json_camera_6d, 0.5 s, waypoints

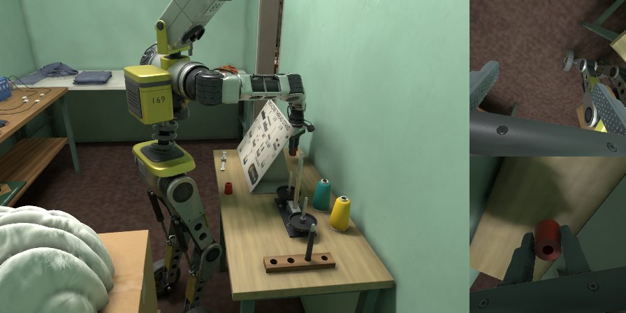R 271 -31 1500, -2 90 44, -62 34 -71, 30. L -254 -531 1639, -2 90 44, 58 37 -73, 110. Base. Camera 689, 2 -90 -44
{"right": {"position": [0.271, -0.031, 1.500], "rotation": [0.782, 0.290, -0.552, -0.623, 0.337, -0.706], "gripper": 0.030}, "left": {"position": [-0.254, -0.531, 1.639], "rotation": [0.816, -0.238, 0.527, 0.578, 0.373, -0.726], "gripper": 0.110}, "base": [0.000, 0.000, 0.000]}

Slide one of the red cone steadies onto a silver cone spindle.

{"right": {"position": [0.261, -0.189, 1.374], "rotation": [0.781, 0.292, -0.552, -0.624, 0.332, -0.708], "gripper": 0.020}, "left": {"position": [-0.254, -0.531, 1.639], "rotation": [0.816, -0.238, 0.527, 0.578, 0.373, -0.726], "gripper": 0.110}, "base": [0.000, 0.000, 0.000]}
